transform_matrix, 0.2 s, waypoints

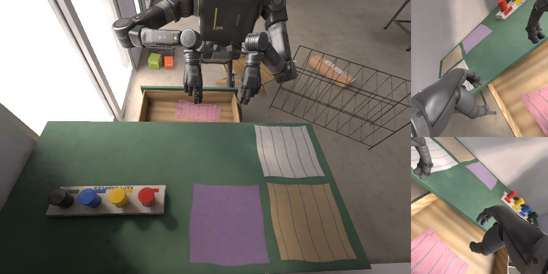R 487 -158 912, 1 1 -100, 100 7 1, 52, tips 15 13 125, 24 80 125, 6 80 126, -10 41 66, -21 39 60. L 486 48 913, 1 -2 -100, -100 7 -1, 52, tips 15 -13 124, 24 -80 125, 6 -81 125, -10 -41 66, -22 -39 60. Base. Camera 1115 -176 1529, -55 7 -83, 3 100 6
right matrix: -0.074 0.997 0.009 0.487 0.997 0.074 0.014 -0.158 0.013 0.010 -1.000 0.912; gripper: 0.052; thumb: 0.015 0.013 0.125; index: 0.024 0.080 0.125; middle: 0.006 0.080 0.126; ring: -0.010 0.041 0.066; little: -0.021 0.039 0.060
left matrix: -0.070 -0.998 0.005 0.486 -0.997 0.070 -0.020 0.048 0.019 -0.007 -1.000 0.913; gripper: 0.052; thumb: 0.015 -0.013 0.124; index: 0.024 -0.080 0.125; middle: 0.006 -0.081 0.125; ring: -0.010 -0.041 0.066; little: -0.022 -0.039 0.060
base: 0.000 0.000 0.000

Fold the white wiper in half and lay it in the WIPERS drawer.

right matrix: -0.072 0.997 0.009 0.486 0.997 0.072 0.013 -0.160 0.012 0.010 -1.000 0.911; thumb: 0.015 0.013 0.124; index: 0.023 0.080 0.126
left matrix: -0.071 -0.997 0.005 0.486 -0.997 0.071 -0.018 0.046 0.018 -0.006 -1.000 0.913; thumb: 0.015 -0.013 0.125; little: -0.021 -0.039 0.059
base: 0.001 0.055 -0.001
